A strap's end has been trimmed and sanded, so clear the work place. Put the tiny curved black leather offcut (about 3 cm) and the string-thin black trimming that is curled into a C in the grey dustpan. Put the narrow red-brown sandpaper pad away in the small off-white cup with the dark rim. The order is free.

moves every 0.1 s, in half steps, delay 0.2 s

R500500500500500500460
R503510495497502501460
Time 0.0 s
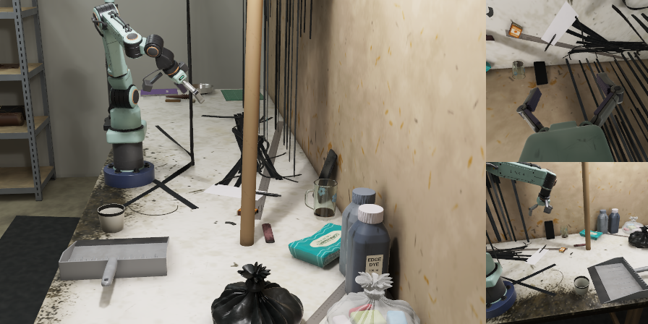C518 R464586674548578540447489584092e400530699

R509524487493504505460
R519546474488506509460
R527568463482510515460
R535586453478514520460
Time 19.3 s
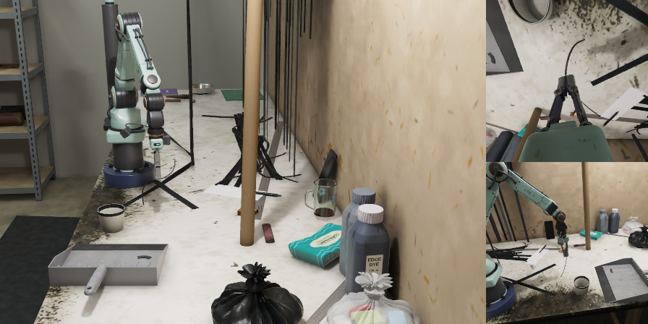C518 R439631643501600492480508598000e418536692

R476466382480506498500
R471486379481506497500
R469498378480504496500
R465506376480504496500
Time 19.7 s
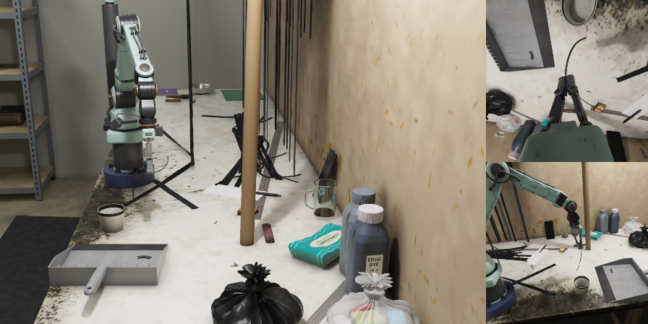C518 R436622624502598480484520597000e417537690

R465510376479504497500
R465512376480504498500
R467518377479504497500
R467530381480504496500
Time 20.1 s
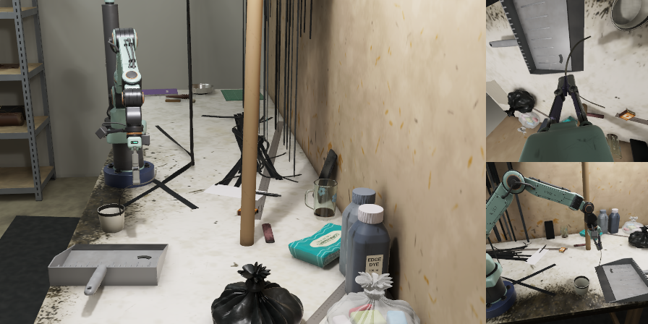C518 R430623602503595469487531594000e416546679

R469548390480504496500
R474572406481504497500
R477594426483502498500
R484606450
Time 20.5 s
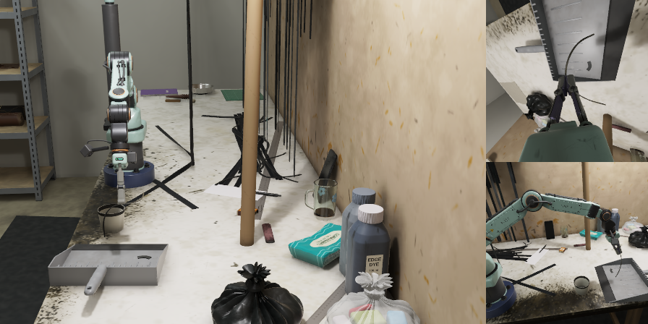C518 R425628581504591458490542590000e414560667

R489608471
R494600483
R494588490
R495570493
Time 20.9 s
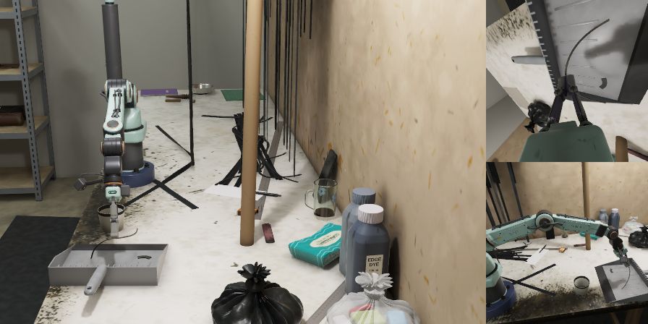C518 R422647572505588453491547588000e412578660

R497556496
R497538496
R499524497
R498512499
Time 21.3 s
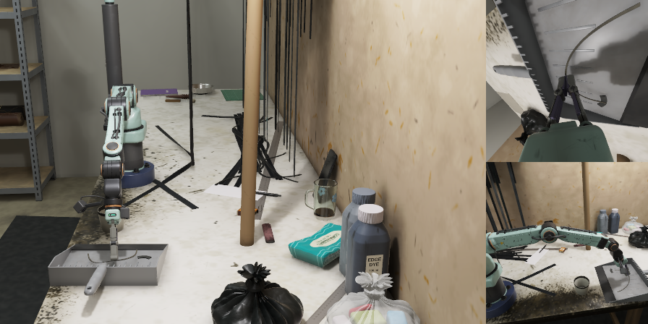C518 R421659571505588453491547588000e412590658

hold
R500502500
hold
hold
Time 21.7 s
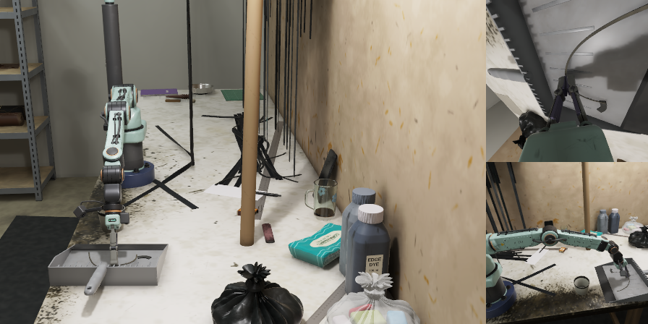C518 R421661570505588453491548587000e412594658

hold
R500496500500502500540
R500490500500500500540
R500474500500500500540
R505460503500498500538
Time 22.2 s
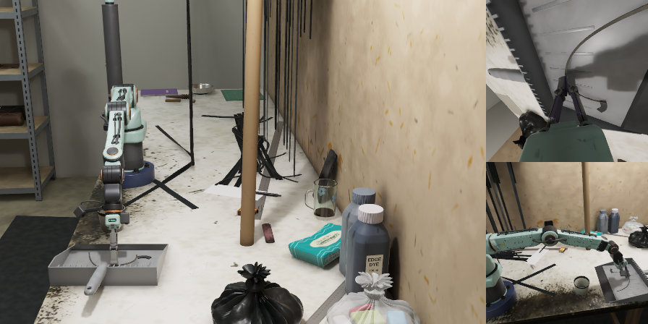C518 R421661570504588453491548587001e412594658

R520444513499490506500
R539438528498478512500
R562444545497468519500
R578460557497464521500
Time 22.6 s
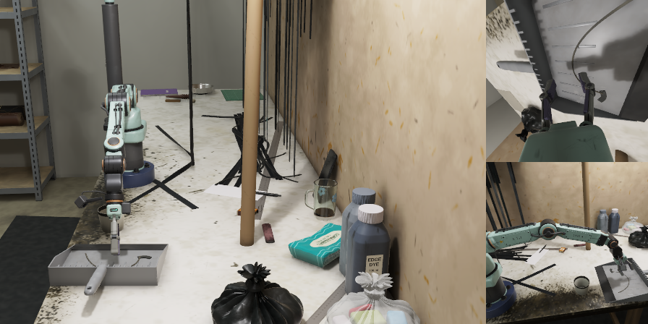C518 R423654572504588452487548587042e412587658

R591476564497462521500
R593488567497462521500
R593496567497462521500
R593500567497462521500
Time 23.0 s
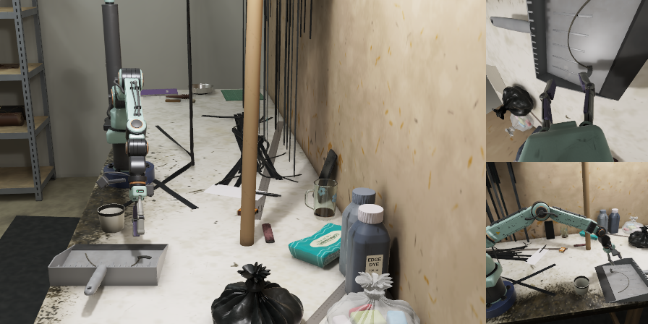C518 R437646582504587451462546580042e421572664

R594502565497462521500
R596502566496462523500
R595504568496462523500
R595504568496462523500
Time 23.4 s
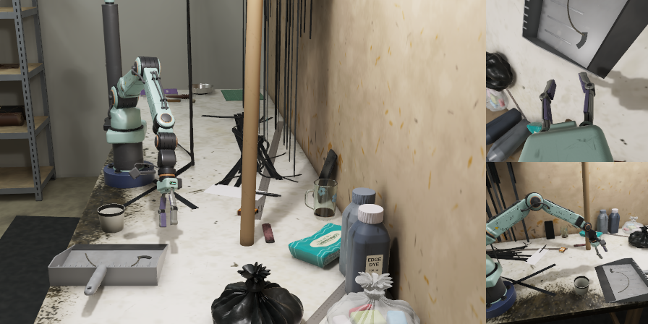C518 R453646594504587451439541567042e432565671

R593504567497462521500
R596504566497462521500
R597506565496462523500
R599506561498462524500
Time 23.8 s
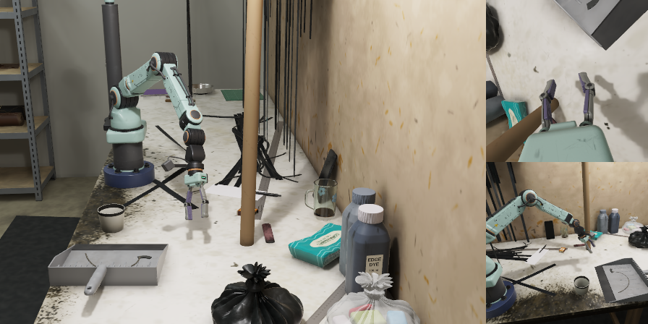C518 R470647606504586449419532549042e443563679

R599506557498462524500
R601506553496464523500
R603508550496464523500
R607510543496464523500
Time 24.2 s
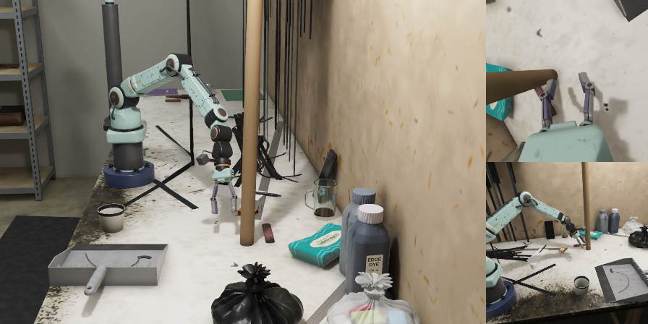C518 R488648617503586449406520528042e453565687

R601514533497464521500
R591522525498468520500
R570530518499474515500
R550536514499482511500
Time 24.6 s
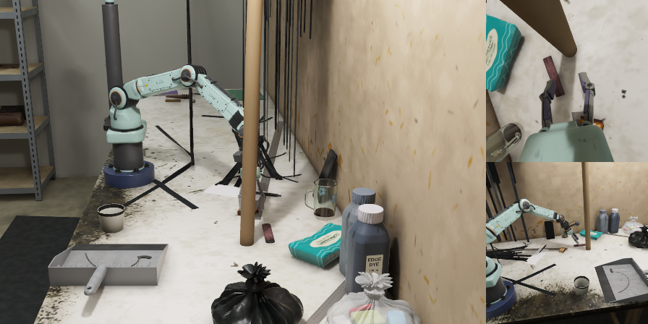C518 R506650625502585447400507506042e463574693

R526532507499490506500
R511526501
R503514499
hold
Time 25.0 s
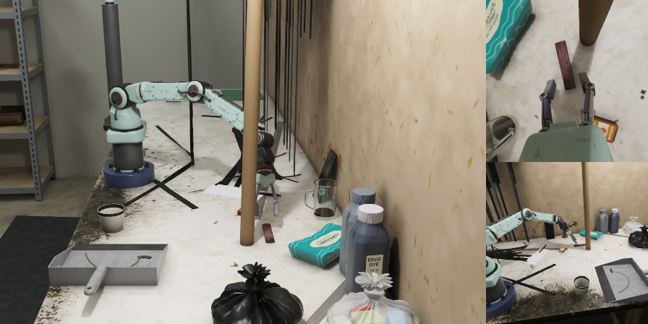C518 R515656627502585447400500496042e467586695

hold
R501512503
R503524506
R502532508
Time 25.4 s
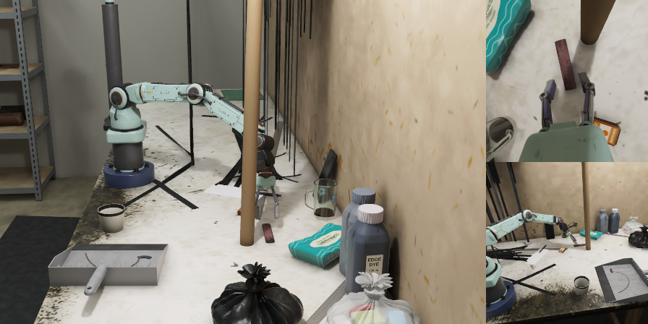C518 R515657627502585447400500495042e467588695

R502532505500502500500
R501522503
R502514501
R500506500
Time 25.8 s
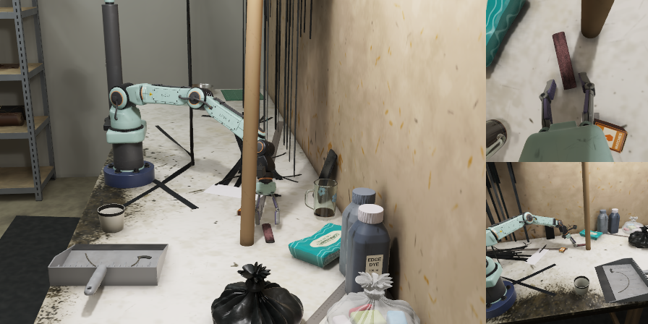C518 R515663628502585447400500496042e468592695

hold
hold
hold
R500500500500500500475
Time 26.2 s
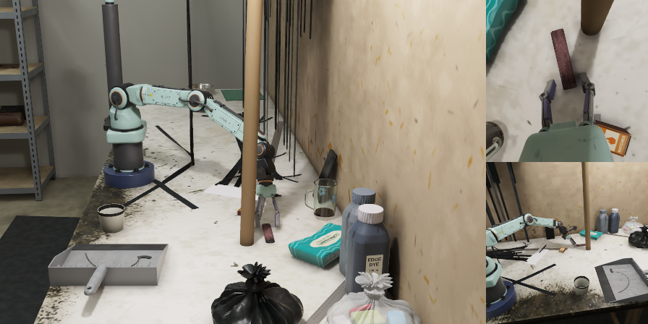C518 R515664628502585447400500496042e468594695

hold
hold
hold
hold
hold
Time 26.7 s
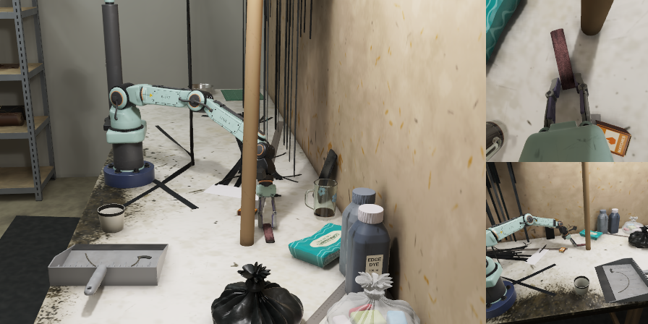C518 R515664628502585447400500496025e468594695

R500498500
R500484500500500500490
R500470500
R502460501
R502462501
R500474500
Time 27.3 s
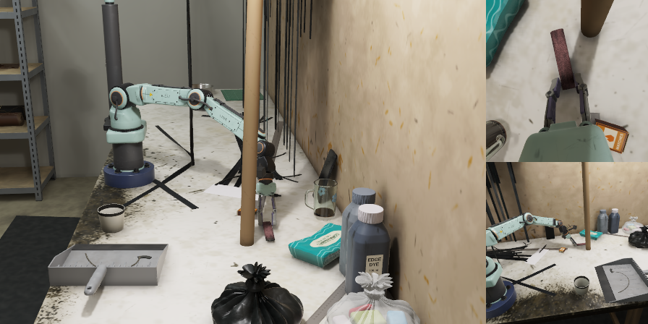C518 R515661628502585447400500496025e468592695

hold
R500496500
hold
hold
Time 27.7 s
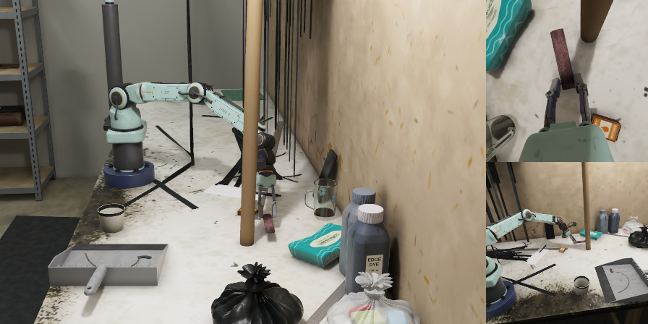C518 R515656628502585447400500496025e468588695

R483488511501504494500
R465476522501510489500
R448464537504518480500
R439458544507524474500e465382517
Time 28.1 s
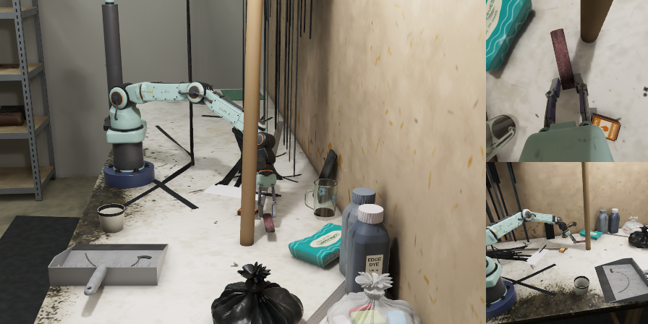C518 R515656628502585447400501497025e467586696

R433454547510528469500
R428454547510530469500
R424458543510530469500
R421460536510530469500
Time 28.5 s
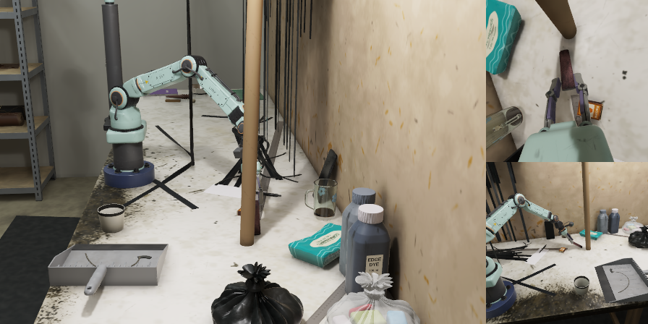C518 R505649635508586449402515510025e462565698

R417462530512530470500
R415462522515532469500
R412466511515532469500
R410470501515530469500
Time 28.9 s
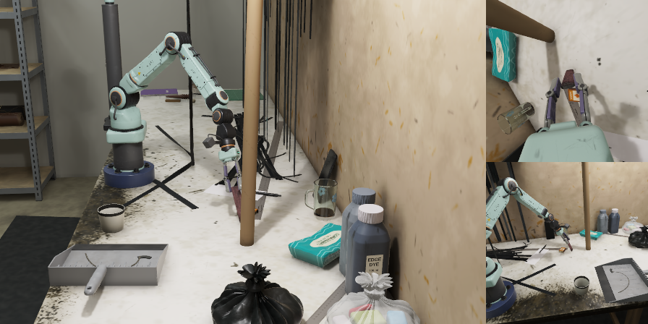C518 R491641642516586452410533529025e450549700

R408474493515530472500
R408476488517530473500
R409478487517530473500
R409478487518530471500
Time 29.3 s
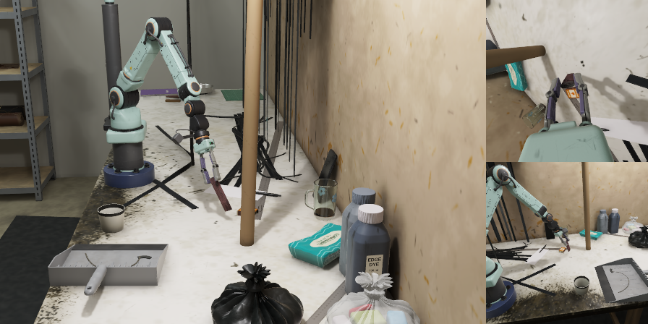C518 R475635643524587457425545549025e437539699

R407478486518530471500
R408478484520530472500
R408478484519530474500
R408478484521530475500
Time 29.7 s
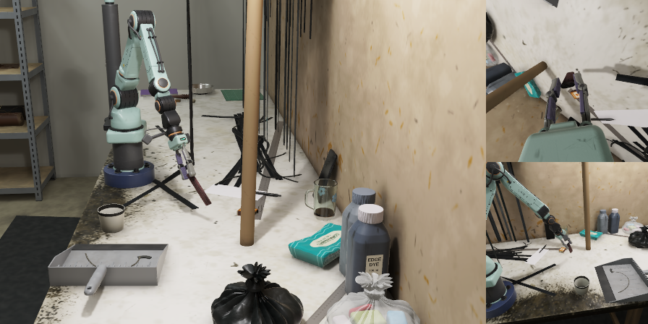C518 R458631641532586461445550566025e425534698

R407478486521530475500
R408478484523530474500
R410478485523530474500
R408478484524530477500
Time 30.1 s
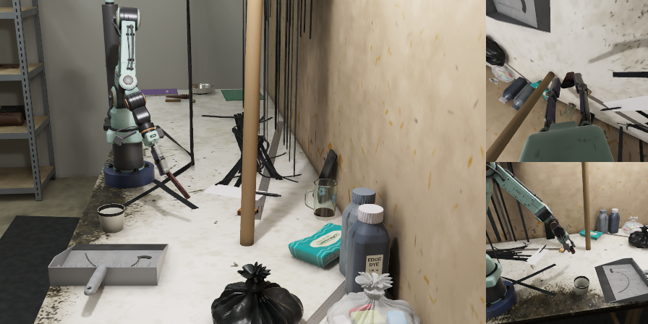C518 R442627638539585465467548581025e415532697

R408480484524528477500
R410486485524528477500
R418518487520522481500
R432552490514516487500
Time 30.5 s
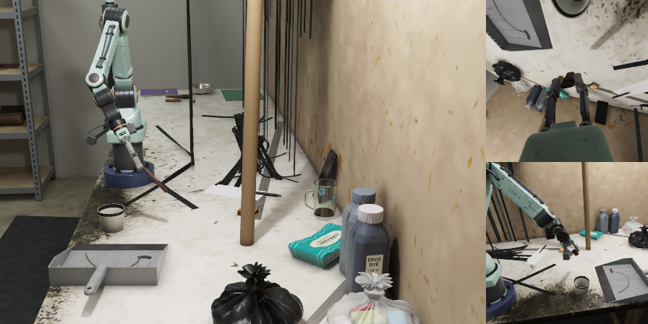C518 R426623635546584470490538592025e407533694

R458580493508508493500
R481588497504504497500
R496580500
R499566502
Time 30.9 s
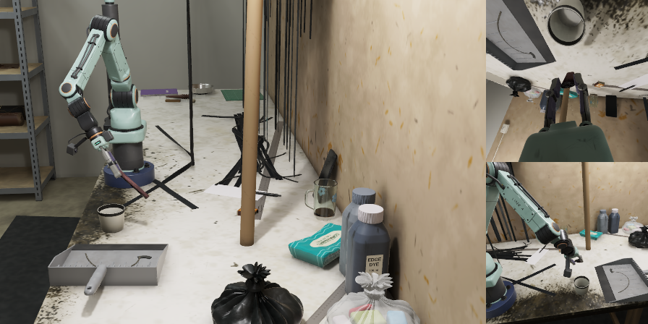C518 R413630633551582473503529596025e400539685

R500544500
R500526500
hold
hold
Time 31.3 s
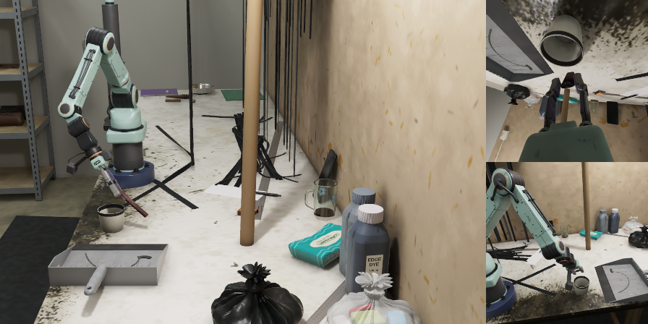C518 R412642633551582473504529596025e399546677

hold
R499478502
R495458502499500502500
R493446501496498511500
